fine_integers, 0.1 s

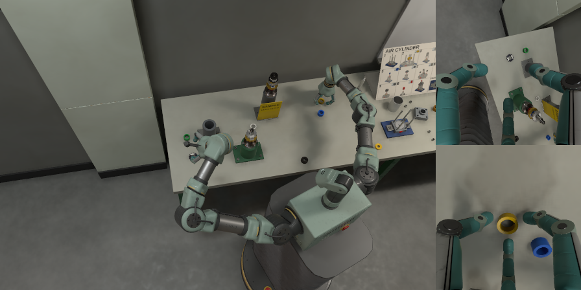R 591 -496 842, -1 0 -100, -88 48 1, 50, tips 0 -34 147, 29 17 147, -28 17 147. L 473 329 1210, 47 12 -87, 88 -6 47, 69, tips 0 42 146, 37 -21 146, -37 -21 146. Base. Camera -209 660 2692, 40 -24 -88, -49 -87 2
59147,-49644,84222,16001,-26988,-54,5046,0,-3386,14659,2851,1656,14673,-2837,1659,14670,47288,32922,120997,20192,19651,6419,6916,0,4235,14604,3713,-2115,14619,-3690,-2140,14630,0,0,0

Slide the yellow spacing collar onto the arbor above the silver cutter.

59116,-49697,83365,16005,-27015,-21,5266,0,-3436,14681,2970,1710,14699,-2933,1721,14697,47258,32929,121015,20181,19647,6419,6940,0,4257,14608,3700,-2084,14618,-3675,-2088,14627,11,7,-1
